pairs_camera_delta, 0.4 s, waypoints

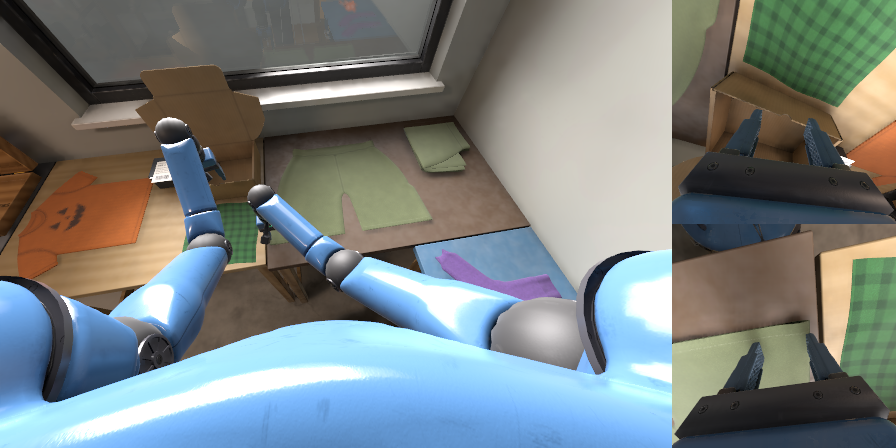R -211 38 829, 0 50 87, -98 15 -9, 60. L -431 -158 781, -9 32 94, -90 37 -21, 60. Base. Camera 761, 0 -50 -87

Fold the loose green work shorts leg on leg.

R: position x=+0 y=+5 z=+10 | L: position x=+0 y=+0 z=+0
